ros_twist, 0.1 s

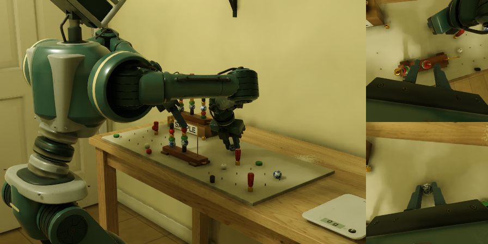R 581 -75 40, 47 17 -87, 36 -93 1, 25. L 416 7 139, 45 -22 -86, -43 -90 1, 36. Base. Camera -619 -1265 590, 61 75 -26, 77 -63 -1

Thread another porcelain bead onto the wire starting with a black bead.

right_twist: {linear: {x: -0.020, y: 0.006, z: 0.119}, angular: {x: 0.00, y: 0.00, z: 0.00}}
right_gripper: {position: 0.021}
left_twist: {linear: {x: -0.020, y: 0.103, z: 0.131}, angular: {x: -0.01, y: -0.01, z: 0.09}}
left_gripper: {position: 0.036}
cmd_vel: {linear: {x: 0.000, y: 0.000}, angular: {z: 0.00}}
